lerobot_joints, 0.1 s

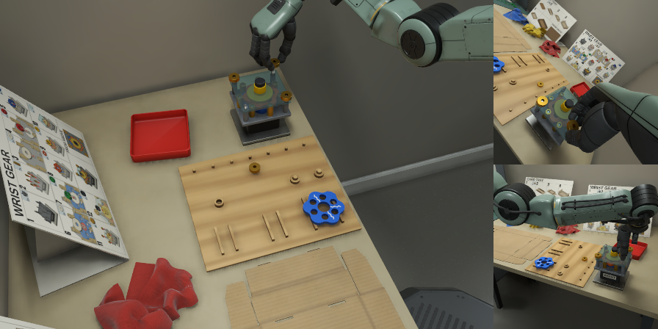R joints 24 50 49 37 -96 -82, 736 -155 990, -1 1 -100, 45 89 0, 18, tips 20 35 148, 31 72 149, 8 71 150, -14 52 68. Torso joints 720. Base. Camera 263 716 1786, 34 -53 -77, -85 -52 -2
{"j1.pos": 23.9, "j2.pos": 50.0, "j3.pos": 49.1, "j4.pos": 37.3, "j5.pos": -96.0, "j6.pos": -82.0, "grip.pos": 16, "thumb_x.pos": 19.9, "thumb_y.pos": 34.8, "thumb_z.pos": 148.4, "index_x.pos": 30.6, "index_y.pos": 72.3, "index_z.pos": 149.2, "middle_x.pos": 7.8, "middle_y.pos": 71.4, "middle_z.pos": 149.5, "ring_x.pos": -14.3, "ring_y.pos": 51.6, "ring_z.pos": 67.6, "t1.pos": 720.3, "forward.pos": 0.0, "left.pos": 0.0, "turn_left.pos": 0.0}

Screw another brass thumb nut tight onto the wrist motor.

{"j1.pos": 24.2, "j2.pos": 52.0, "j3.pos": 43.5, "j4.pos": 37.1, "j5.pos": -93.8, "j6.pos": -85.9, "grip.pos": 3, "thumb_x.pos": 19.5, "thumb_y.pos": 52.8, "thumb_z.pos": 143.4, "index_x.pos": 29.4, "index_y.pos": 65.7, "index_z.pos": 147.1, "middle_x.pos": 7.1, "middle_y.pos": 62.0, "middle_z.pos": 145.2, "ring_x.pos": -14.3, "ring_y.pos": 51.7, "ring_z.pos": 67.6, "t1.pos": 720.4, "forward.pos": 0.0, "left.pos": 0.0, "turn_left.pos": 0.0}
